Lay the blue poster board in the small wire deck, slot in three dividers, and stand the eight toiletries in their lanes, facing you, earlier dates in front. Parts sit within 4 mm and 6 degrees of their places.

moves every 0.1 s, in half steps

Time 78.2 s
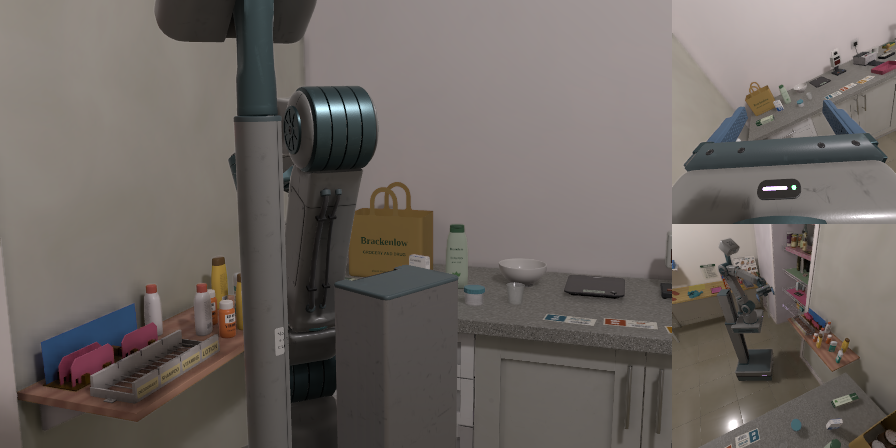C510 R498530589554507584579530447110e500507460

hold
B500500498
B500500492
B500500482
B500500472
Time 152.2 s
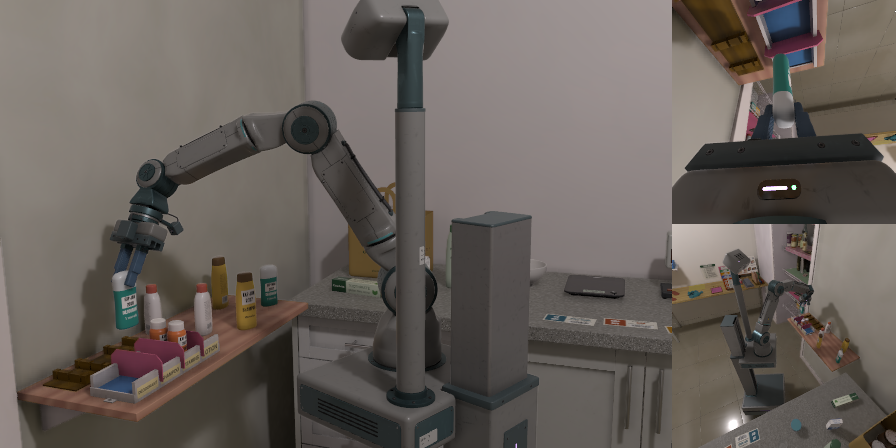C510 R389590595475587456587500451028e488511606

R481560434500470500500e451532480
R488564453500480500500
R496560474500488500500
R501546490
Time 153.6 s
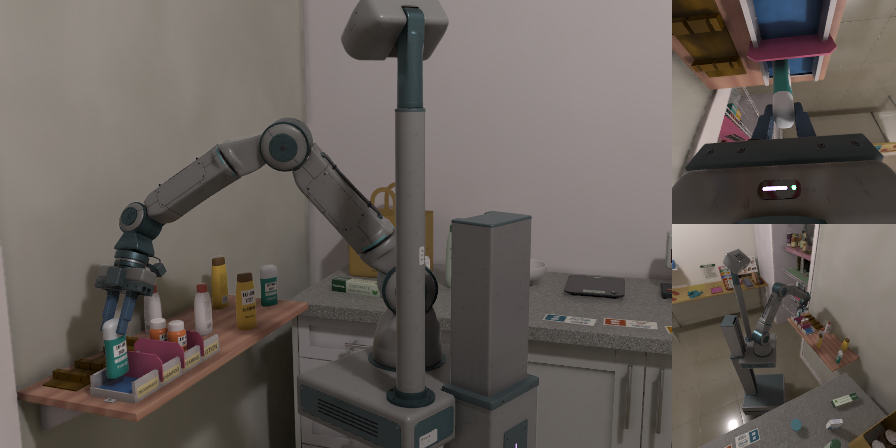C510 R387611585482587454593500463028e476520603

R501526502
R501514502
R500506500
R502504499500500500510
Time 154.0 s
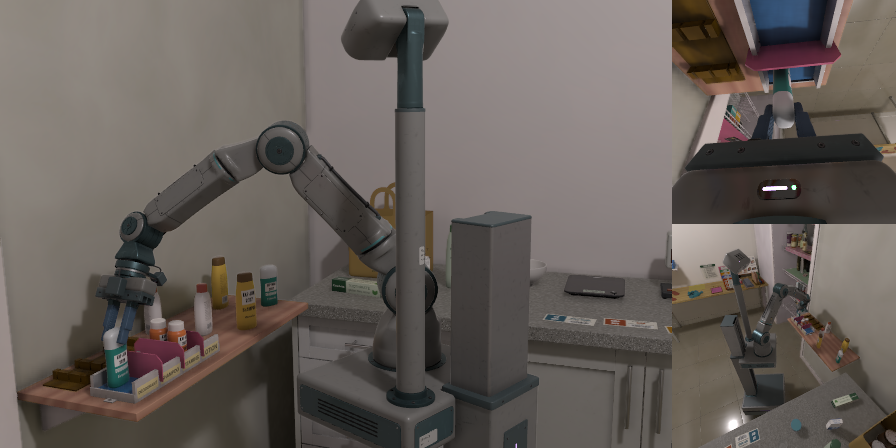C510 R387615585482587454593500463028e475521604

hold
hold
hold
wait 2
R500484504
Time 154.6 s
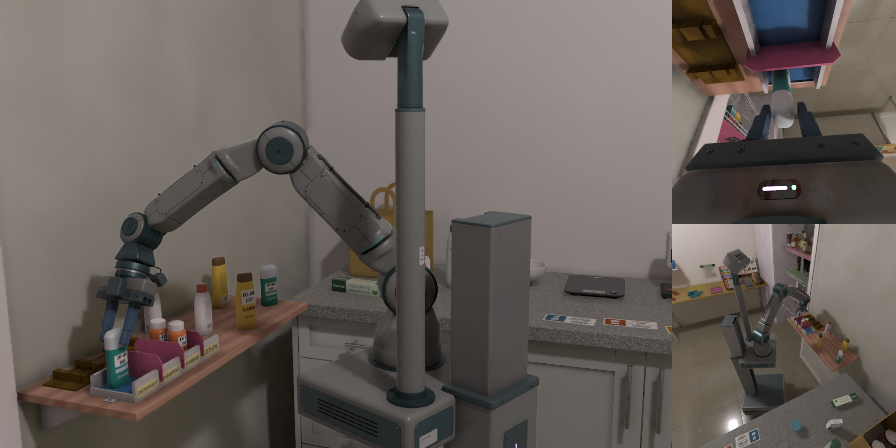C510 R387616585482587454593500463038e475521604

R503466510
R507450515
R511440522500502500500
R518438541501508497500
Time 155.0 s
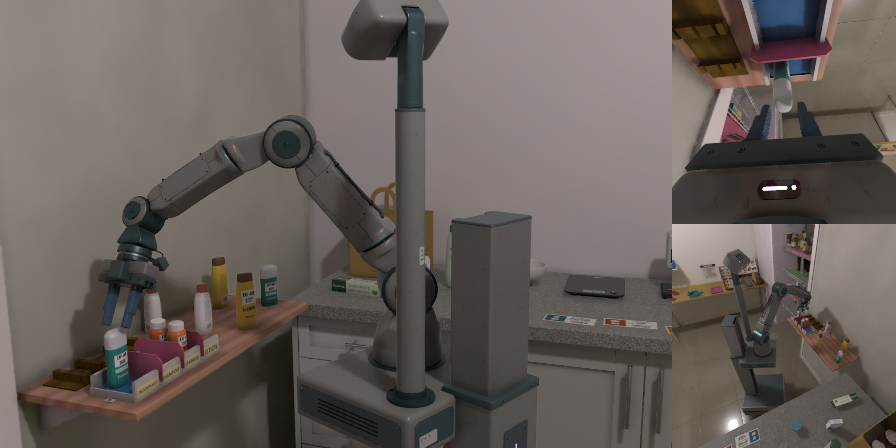C510 R388606588482587454593500462038e479517605

R525440562503514493500
R532452581507522491500e536474506
R535466589508530490528e535476504
R535478586507534489500e532482507
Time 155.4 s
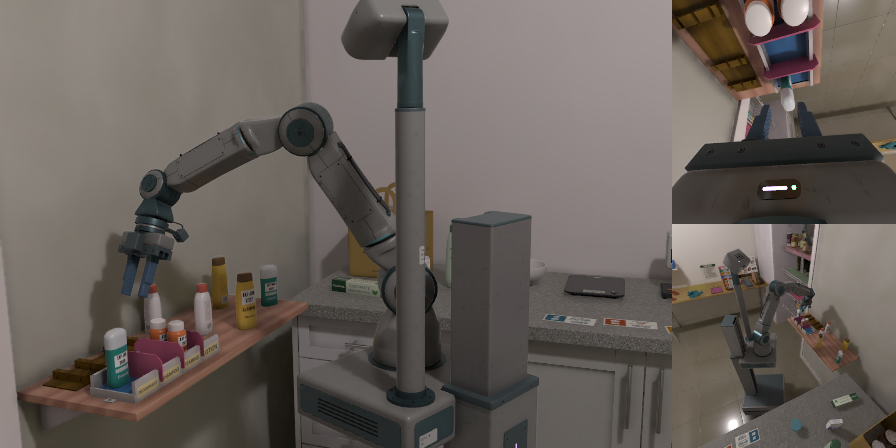C510 R395595604480590461585497448043e487512606

R535486586507536489500e527486507
R533494585508536490500
R533496583508536490500
R534500584508536493500
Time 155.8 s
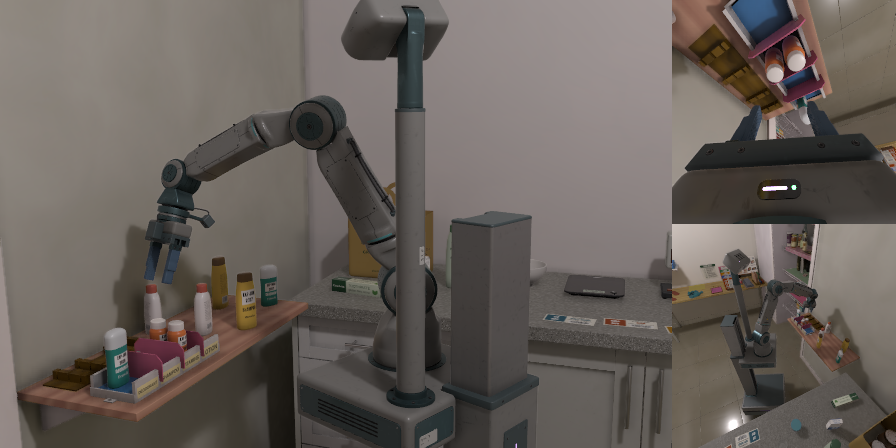C510 R402593623478593472568494426066e493509608

R534502584508536493500
R533504583509536495500
R533506583507538496500
R532508584505538497500
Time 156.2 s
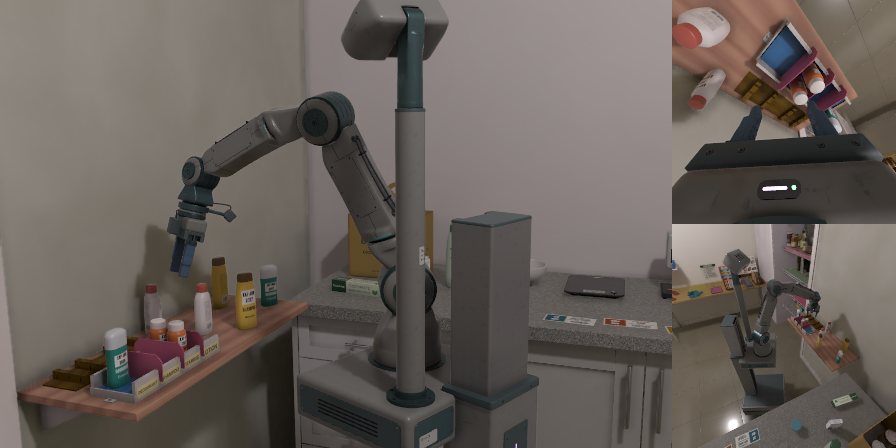C510 R409594641475595484544496410066e497507610

R533508583508538498500e504498502
R533508583509538499500e503498501
R534506580507536500500
R534508584505536501500
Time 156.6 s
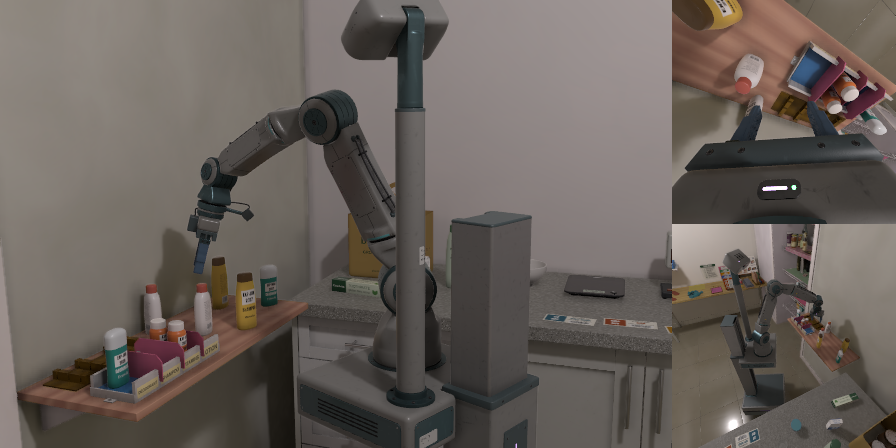C510 R417596659473596496517500401066e498506612

R533508585507538503500
R533510583505538504500
R535510582505538504500
R535512582506538506500
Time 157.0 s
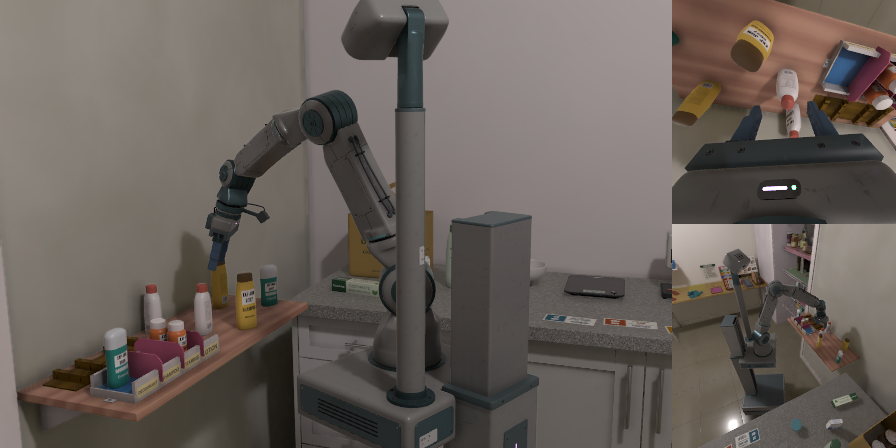C510 R424598678471595507488504401066e497507615

R534512580506536506500
R534512580505536509500e485508514
R535512582505536509500
R535512582504536511500
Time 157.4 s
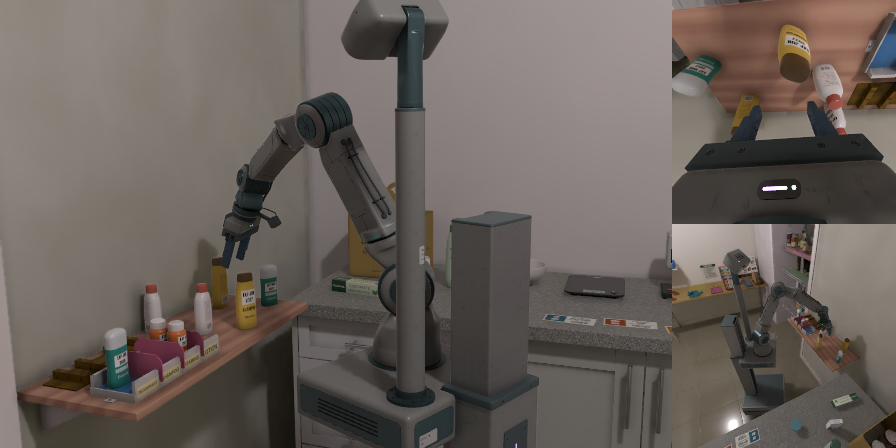C510 R432601696469593519461506408066e495508618

R535512582504536511500
R538512582504536511500
R538512582505536513500
R540512586504532514500
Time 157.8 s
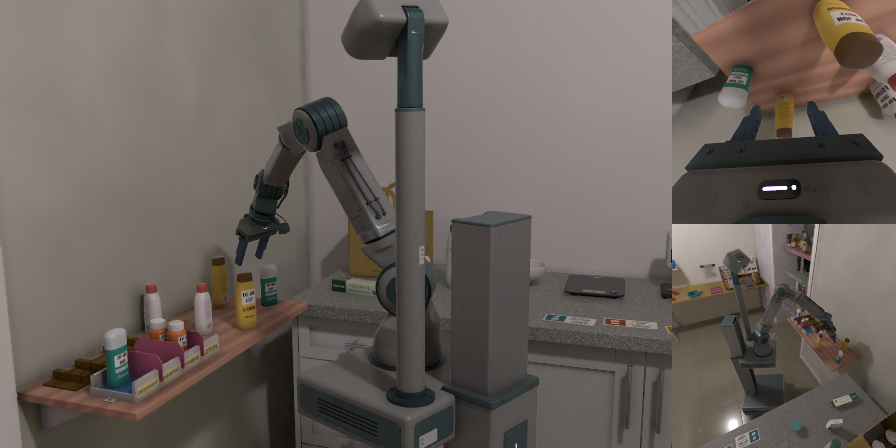C510 R440604714468590531437504423066e493511625

R541514587503526512500e489520544
R537514581502518508500
R529510564503510505500
R522506545502506503500
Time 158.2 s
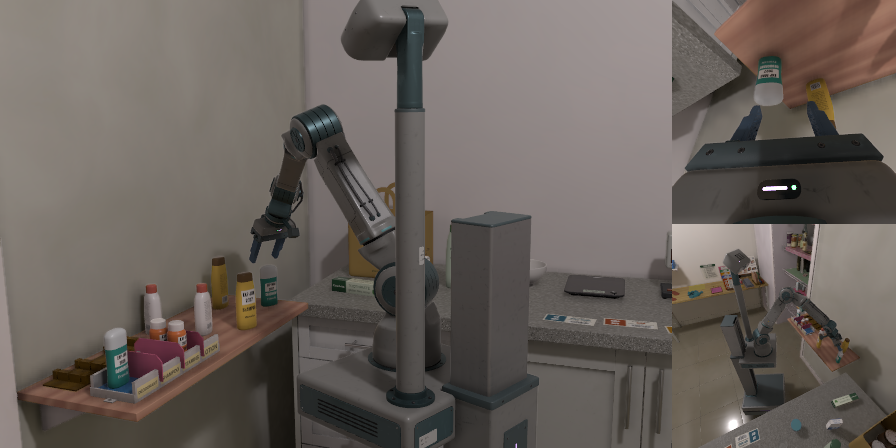C510 R448607731467587537426500433066e491515635

R516504530
R505502513
hold
hold
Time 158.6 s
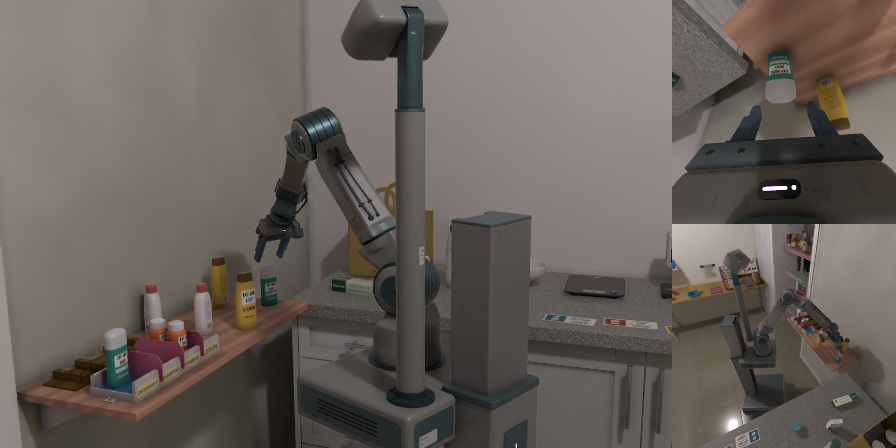C510 R450607735467587537425500434066e491516637

R499514505
R498530513
R495542515
R493544511
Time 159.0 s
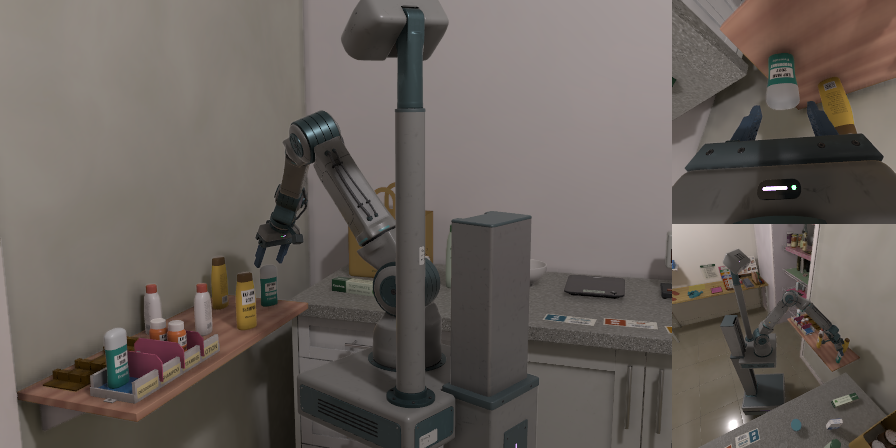C510 R449613737467587537425500434066e490519641

R493540509
R494530506
R497516502
hold
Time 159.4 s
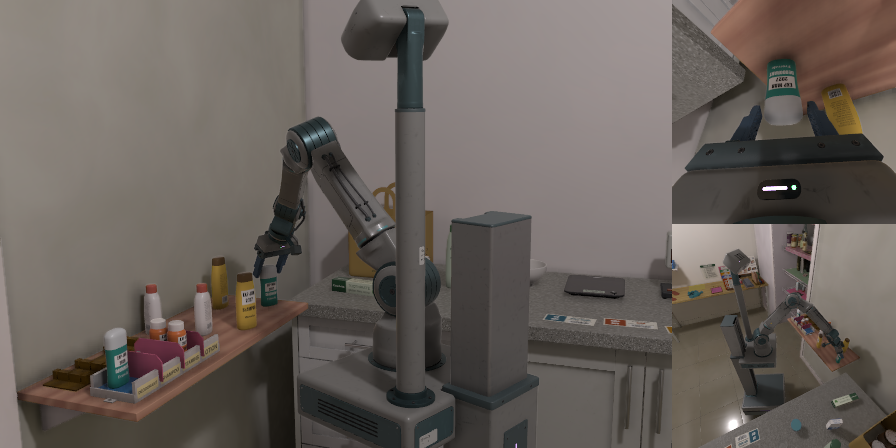C510 R448620739467586537425500434066e488521645

hold
R500500500500500500478
R500500500
hold
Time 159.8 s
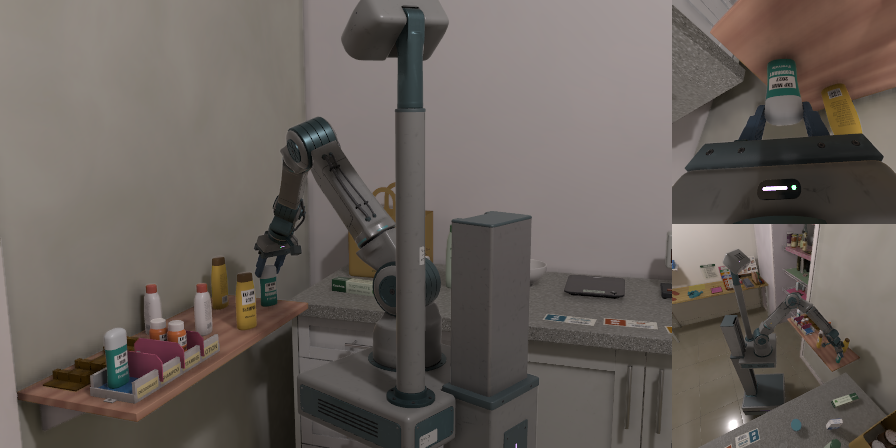C510 R448619739467586538425500434051e488521645

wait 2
R502500499500500500490
hold
R500500500
hold
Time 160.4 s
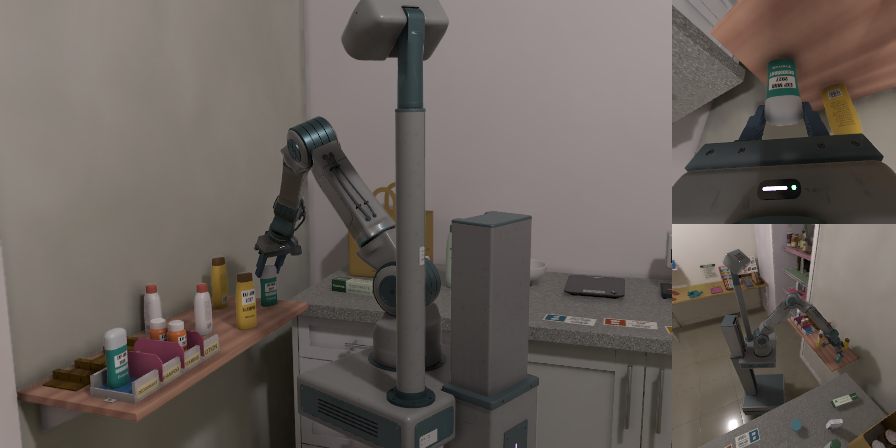C510 R448619739466586537425500434051e488521645

hold
hold
R500484500
R500466496
R493446481e498482462
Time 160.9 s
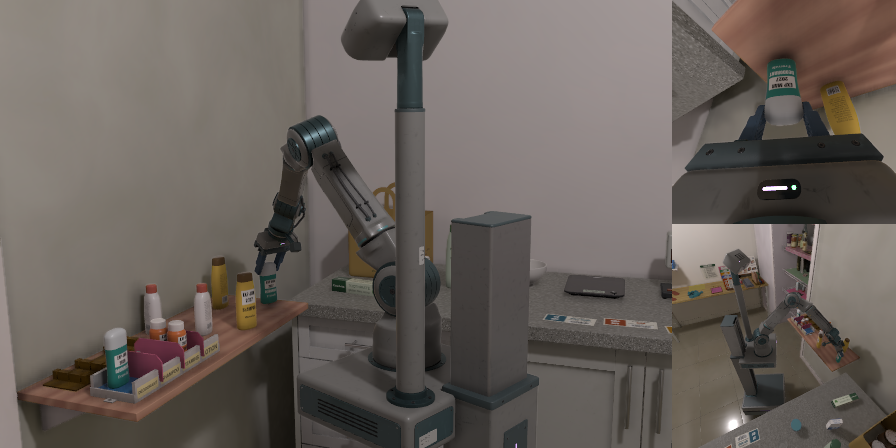C510 R448616738466586537425500434051e489520643

R486434464e500474446
R475430443e510466436
R470434427500498500500
R463440419500494500500
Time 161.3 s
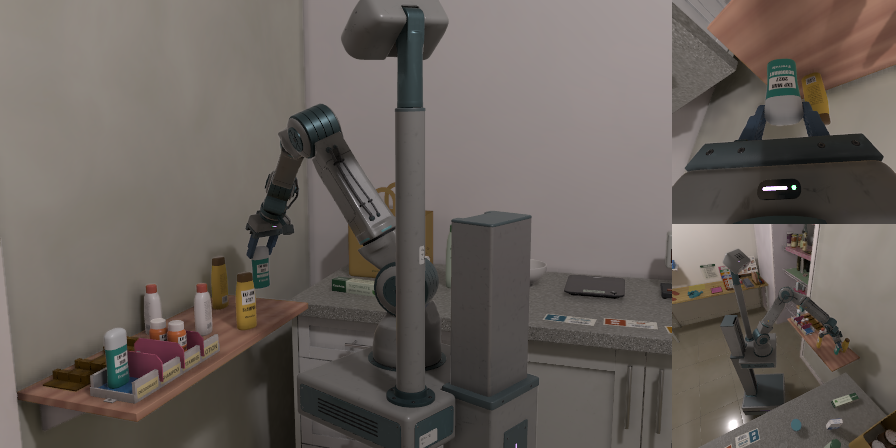C510 R443602727466586537426500433051e490513629

R460446414499492498500
R457452414500492500500
R456456412500490500500
R455458410500490500500
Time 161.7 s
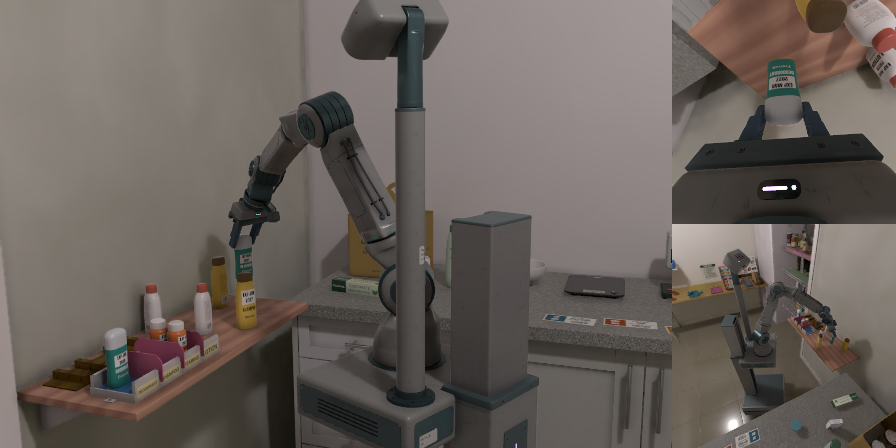C510 R433590707464586535430500428051e497507616

R456462407500490500500
R455468406500490500500e525488452
R457474405498490501500e523490456
R457482402498490501500
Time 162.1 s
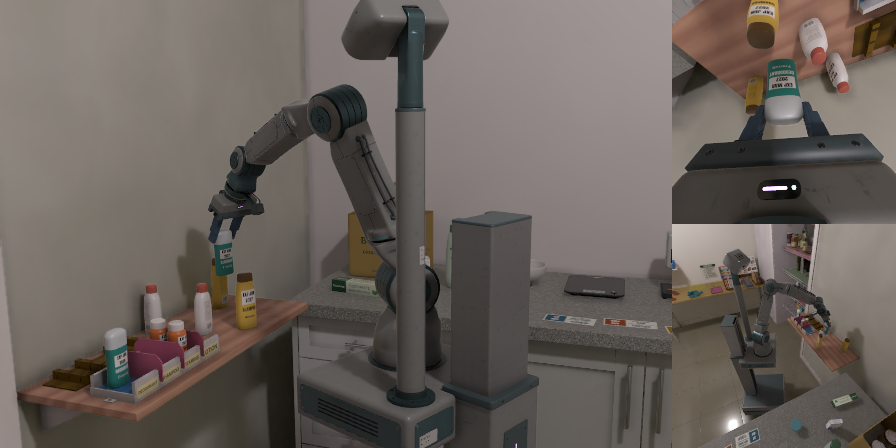C510 R424583686462586532436500423051e503504605

R463488399500490500500
R466496397500490500500
R469502395500490500500
R475510396500490500500
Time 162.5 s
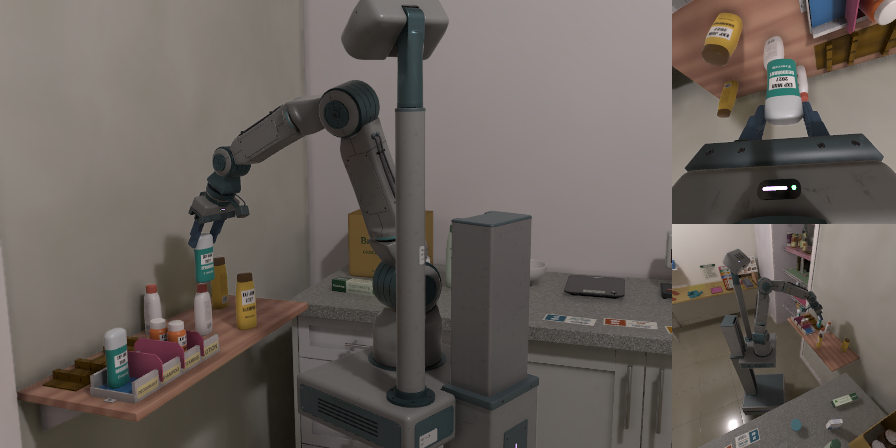C510 R416582664459586530441500419051e509502599

R477514395500488500500
R480516393499490498500e514500468
R480514393499490498500e510502466
R480512393500490500500e508504467
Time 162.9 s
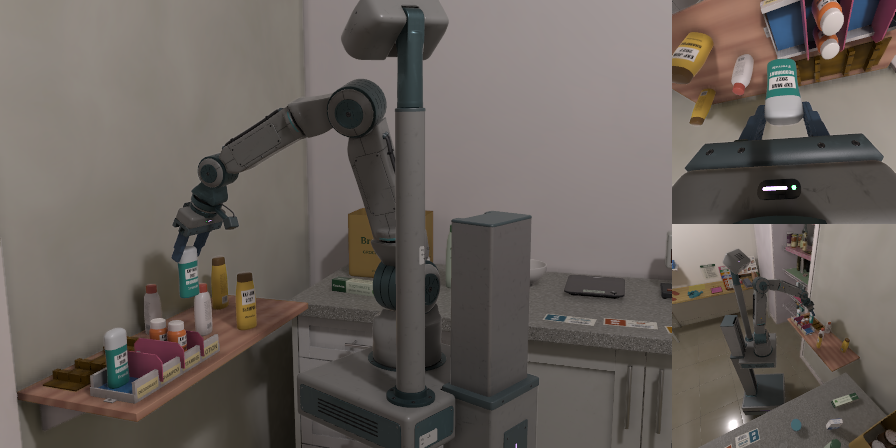C510 R411585640458587526448501415051e512502592

R478508394498490501500e507504465
R478506394498490501500
R476504393500490500500
R476504393500490500500
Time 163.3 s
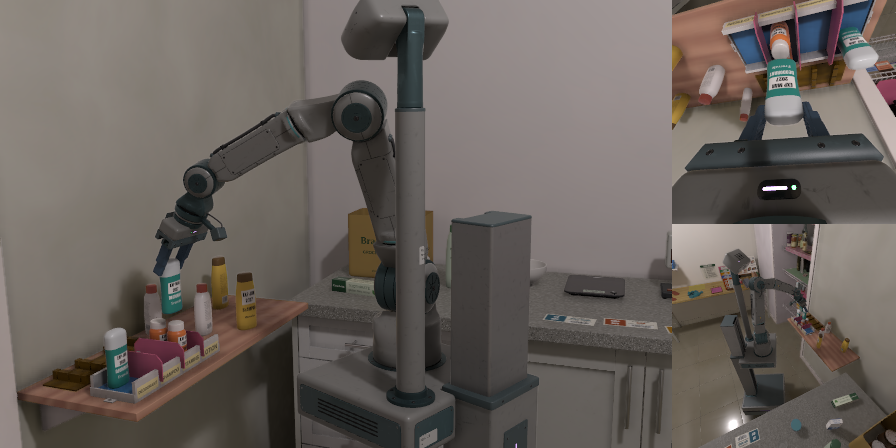C510 R407587616456587523454500411051e512504584

R475506396500490500500
R475514396500490500500
R473522400500490500500
R473536412
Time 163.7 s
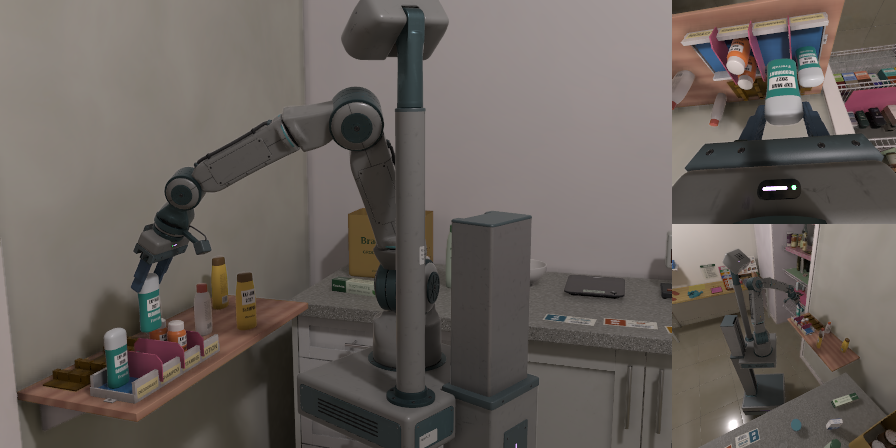C510 R401590593454587520461501408051e510507574

R475548431498496501500
R480556456499496503500
R487556478e473526470
R492546491
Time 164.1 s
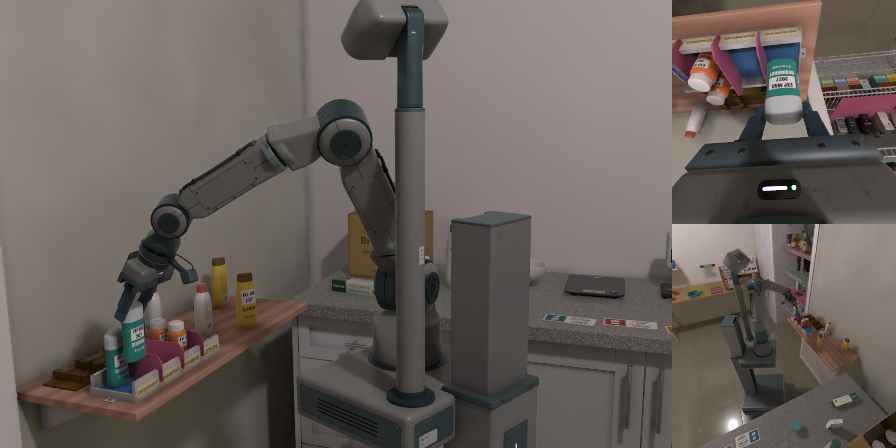C510 R397602582453586519463500407051e504513565

R496530500
R499514503
R501504502
hold
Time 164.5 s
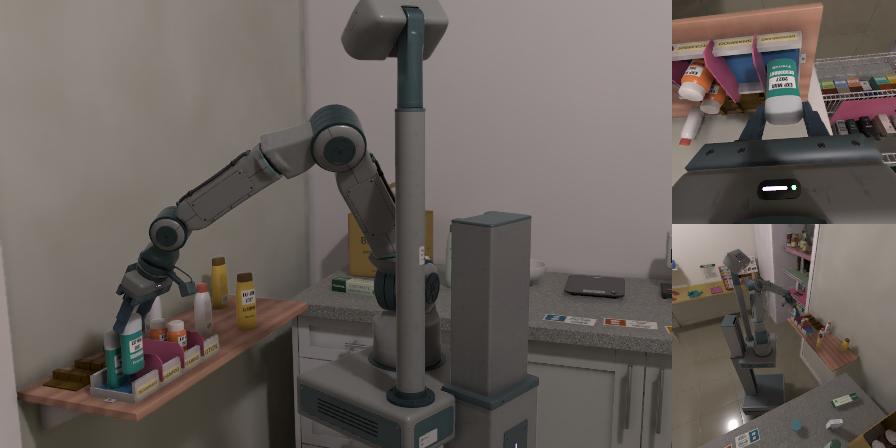C510 R396607582453586518463500407051e501515564

hold
R494510506
R489524509
R490534506
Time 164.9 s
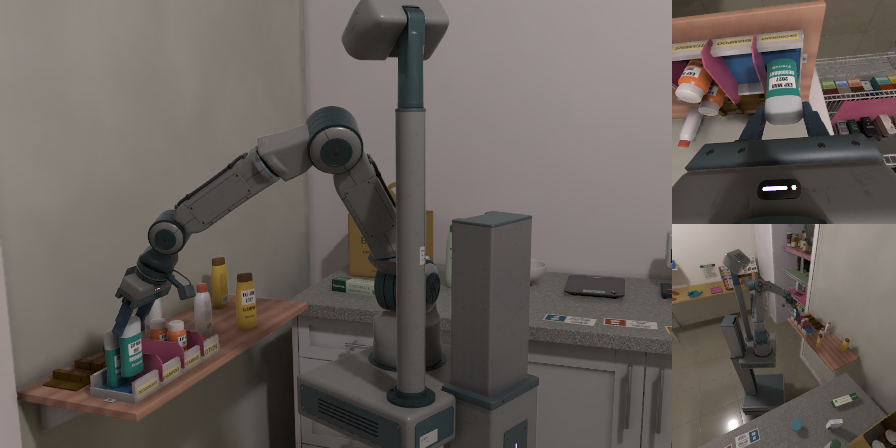C510 R395610583453586519463500407051e499516564

R497536502
R500528500500498500500
R501518502
R500510500
